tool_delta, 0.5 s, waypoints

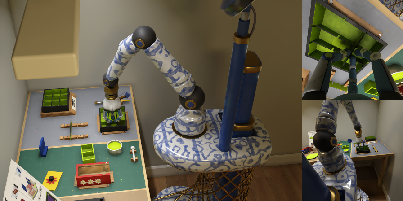R -179 1294 1555, 0 100 4, 13 4 -99, 12, tips 0 -14 146, 11 8 146, -11 7 146. Base. Camera 1331, 1 60 80, 100 -1 0

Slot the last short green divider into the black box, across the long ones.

R485502470499500513505t500498500i501500500m497501500 B500500500
